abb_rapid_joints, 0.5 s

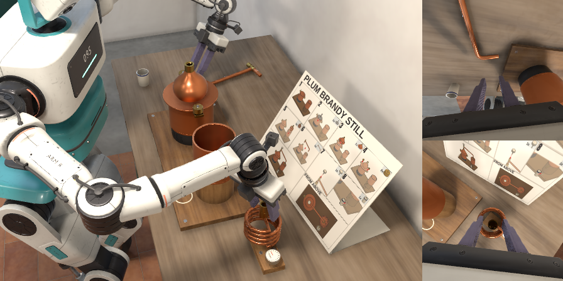R joints 80 35 -79 74 -94 76 -17, 605 -170 135, 18 25 -95, 82 -58 0, 52. L joints 89 78 -104 91 -67 93 -129, 324 411 104, -37 -32 -87, 65 -76 0, 35. Torso joints 307. Base. Camera 601 -937 1053, -12 73 -67, 99 15 -1
T_ROB_R: MoveAbsJ [80.0,35.1,-78.7,74.1,-94.1,75.9,-17.3], vmax, fine, tool0;
T_ROB_R: g_MoveTo 51.5;
T_ROB_L: MoveAbsJ [88.9,78.1,-103.6,91.1,-67.0,93.3,-128.7], vmax, fine, tool0;
T_ROB_L: g_MoveTo 35.4;
Set_torso [307.2];
Set_base [0.0,0.0,0.0];

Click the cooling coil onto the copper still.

T_ROB_R: MoveAbsJ [79.9,35.2,-78.8,74.2,-94.2,75.8,-17.2], vmax, fine, tool0;
T_ROB_R: g_MoveTo 11.5;
